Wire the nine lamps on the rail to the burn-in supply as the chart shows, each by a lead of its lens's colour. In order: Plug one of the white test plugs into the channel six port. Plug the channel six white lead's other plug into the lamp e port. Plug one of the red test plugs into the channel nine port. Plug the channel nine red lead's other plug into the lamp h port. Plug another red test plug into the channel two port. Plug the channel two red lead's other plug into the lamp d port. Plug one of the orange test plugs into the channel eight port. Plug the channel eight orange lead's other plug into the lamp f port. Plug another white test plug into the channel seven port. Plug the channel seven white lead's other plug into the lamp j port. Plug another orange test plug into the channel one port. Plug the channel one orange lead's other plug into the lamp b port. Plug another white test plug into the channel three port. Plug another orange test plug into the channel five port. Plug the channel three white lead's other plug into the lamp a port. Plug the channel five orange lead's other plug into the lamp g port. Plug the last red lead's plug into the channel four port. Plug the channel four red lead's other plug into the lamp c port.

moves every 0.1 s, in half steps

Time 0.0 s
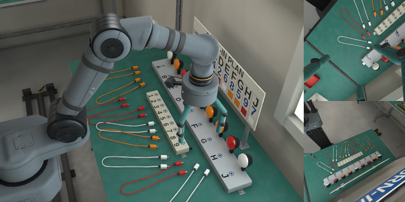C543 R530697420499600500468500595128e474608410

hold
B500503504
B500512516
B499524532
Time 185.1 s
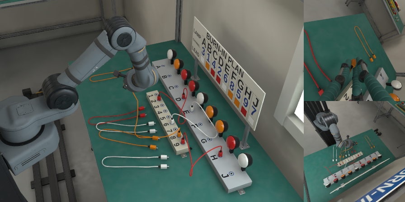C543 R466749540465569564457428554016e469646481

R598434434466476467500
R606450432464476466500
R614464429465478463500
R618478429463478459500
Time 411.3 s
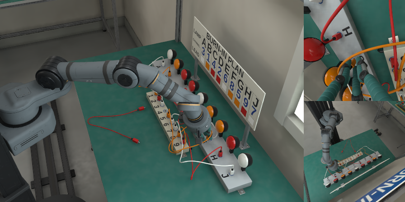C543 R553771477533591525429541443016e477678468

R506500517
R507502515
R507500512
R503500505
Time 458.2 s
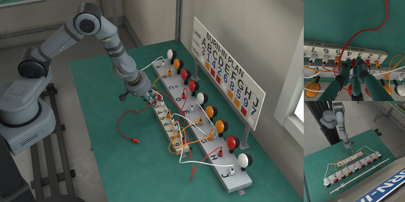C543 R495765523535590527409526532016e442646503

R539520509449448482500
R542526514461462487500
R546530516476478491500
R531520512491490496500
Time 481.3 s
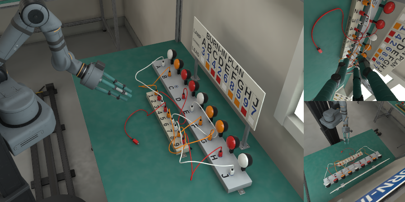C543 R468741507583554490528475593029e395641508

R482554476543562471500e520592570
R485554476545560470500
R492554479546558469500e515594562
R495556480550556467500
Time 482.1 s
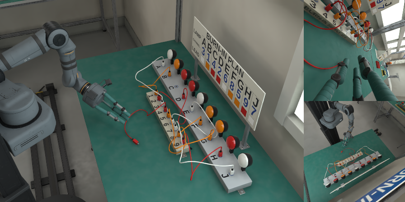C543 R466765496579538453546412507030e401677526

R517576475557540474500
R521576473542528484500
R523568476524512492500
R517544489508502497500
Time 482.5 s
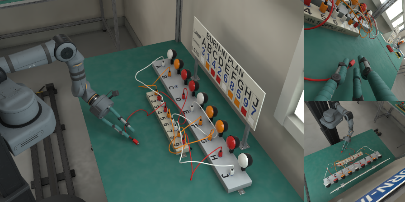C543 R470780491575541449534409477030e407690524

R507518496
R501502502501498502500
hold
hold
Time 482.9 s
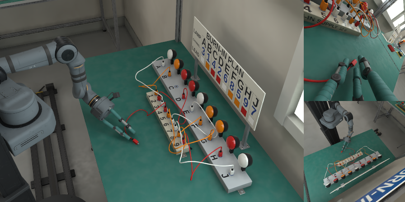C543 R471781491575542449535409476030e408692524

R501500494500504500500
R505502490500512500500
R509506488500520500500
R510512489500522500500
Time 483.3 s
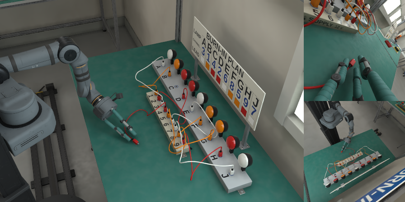C543 R472782489570542442532409473029e410693525

R508514490500520500500
R506512491500514500500
R505510492
R504508495500502500478
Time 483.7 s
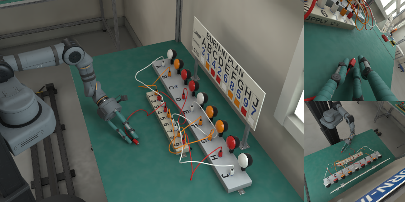C543 R473784487564542436529409471029e413697527

R502506496
R503506498
hold
hold
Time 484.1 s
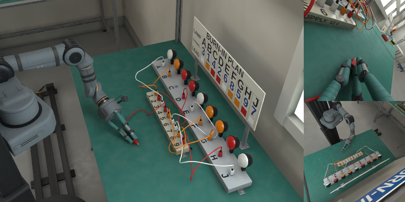C543 R474785487564542435529409470017e414698527

hold
hold
hold
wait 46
R502472503498496501500
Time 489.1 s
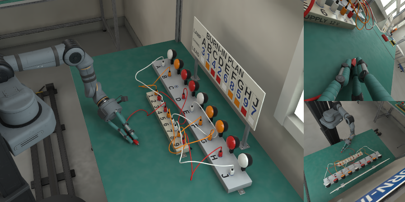C543 R474785487564542436529409470016e414698527

R504438510490490504500
R507416519474478507500
R514410529454464510500
R517418539443456510500
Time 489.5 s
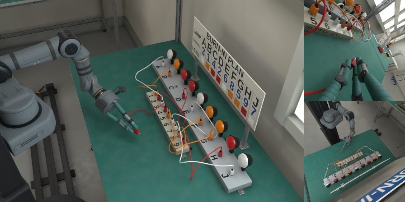C543 R475769491573534441538408493016e411687527

R520432544439452512500
R523444549439450512500
R524452551439450512500
R527458554439450512500e502488485
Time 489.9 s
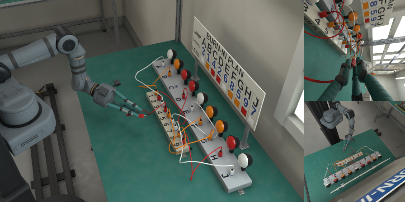C543 R480756501589520459539421547016e409683527

R528464556440450514500
R528468560440448514500
R530472559442450513500
R531478561443450514500
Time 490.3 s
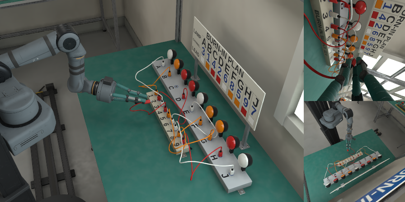C543 R486749513598517486520455587016e413678522

R532480563443448514500
R534484562443448514500
R534488562441448515500
R536490562441448515500
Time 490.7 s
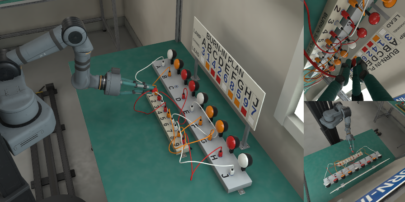C543 R493745527595528513487498599016e424666517

R536494562442448517500
R536498562442448517500
R536500562441448515500
R538502561443448514500
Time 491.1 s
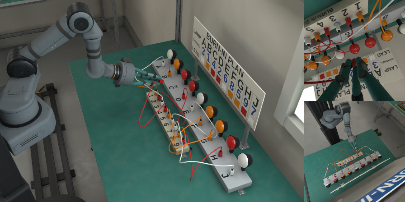C543 R501745540582549531450534579016e432651515

R537506559444450516500
R536510558444450516500
R535510556446452515500
R534514554447452514500
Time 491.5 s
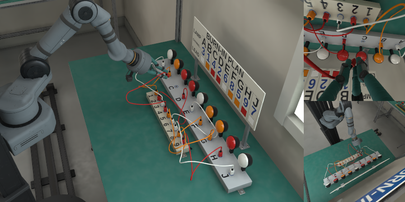C543 R509747553563571532423552537016e436643518

R533520553449454513500
R533530553448454511500
R533540553451456509500
R533564550459464509500
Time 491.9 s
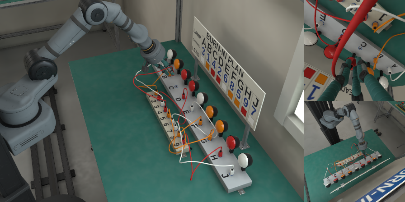C543 R517753564545587520414548487016e444651526

R532584544469472507500
R523586530483484503500
R511570514494494499500
R502538503
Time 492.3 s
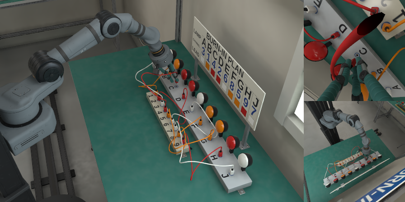C543 R522770570540591511415541468016e453670533

R498512501
hold
hold
hold
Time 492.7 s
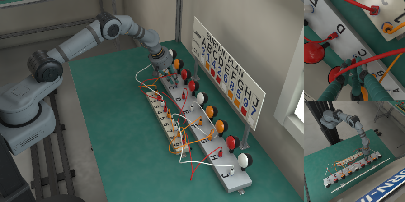C543 R522771570540591512415542468016e453671533

hold
R500498500
R500498500
hold
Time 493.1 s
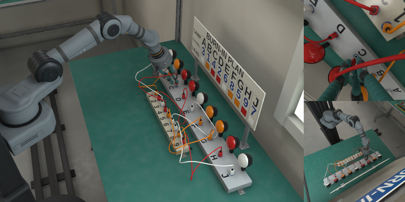C543 R522771570540591512415542468016e453671533

hold
hold
R498508501
R498514501
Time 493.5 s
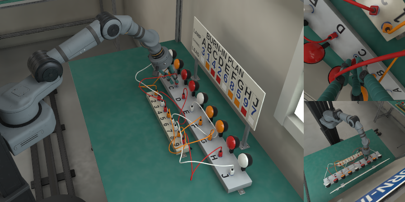C543 R522772570540591512415542468016e453671533

R499514503
R500510500
R500510500
R500514500
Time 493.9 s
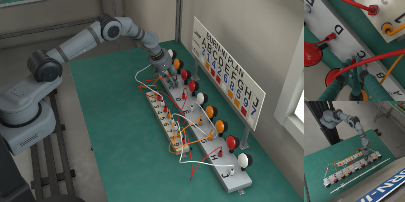C543 R522774571541590512415543468016e453673534

R498516501
R498520501
R498522501
R500524500
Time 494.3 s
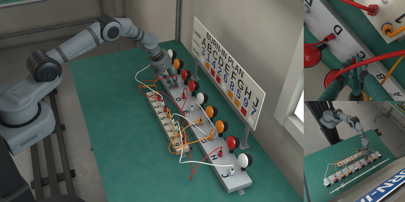C543 R522775571542590512416543468016e453674534

R500524500
hold
hold
hold
R498516501
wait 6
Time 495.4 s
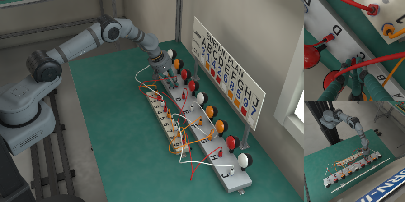C543 R522776571542590513416543469016e453675534

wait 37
R498508501
R498502501499500503513
R498500501
R498498501
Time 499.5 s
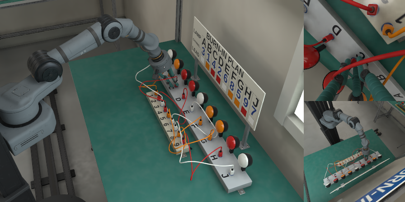C543 R522776571541591512415542468024e453674534

hold
R499496498
R491478496
R480452494
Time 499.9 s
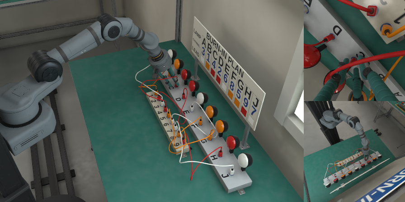C543 R521774570540591512415542468030e452672533

R469424491
R459406488
R453400485498500501500
R449402482
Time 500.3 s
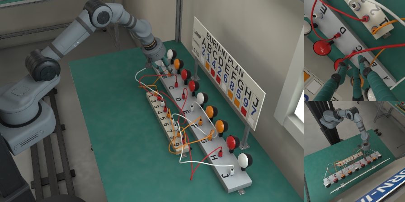C543 R513755568541590513415543468030e444654531

R442408479
R434416477498500501540
R425426474
R413436469
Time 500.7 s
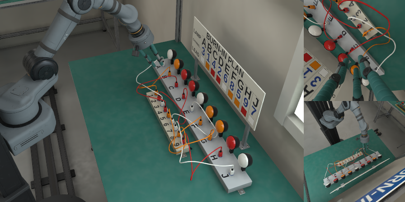C543 R499736563541590513416543468033e429637524

R406452467
R402466464
R399476462
R397484460
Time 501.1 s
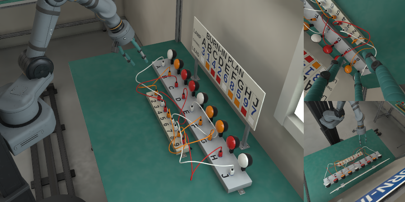C543 R477727556542590513416544468066e410626517

R415492466
R438498475
R467502488498502504500
hold
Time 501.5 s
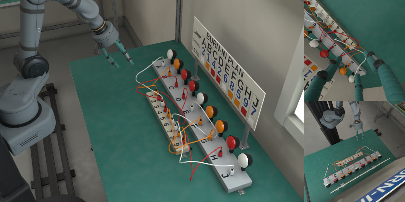C543 R463726551541590513416543468070e398622512

hold
hold
hold
hold
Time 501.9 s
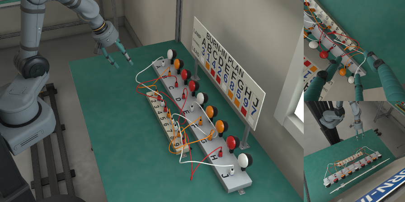C543 R463726551540591512415542468070e399622512

hold
hold
hold
hold
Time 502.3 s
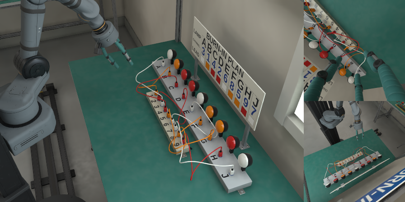C543 R463726551540591512415542468070e399622512

hold
hold
hold
hold
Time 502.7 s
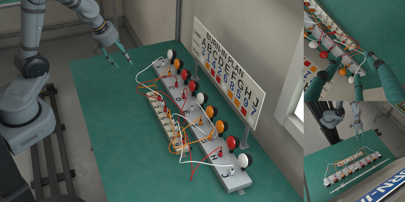C543 R463726551540591512415542468070e399622512

done
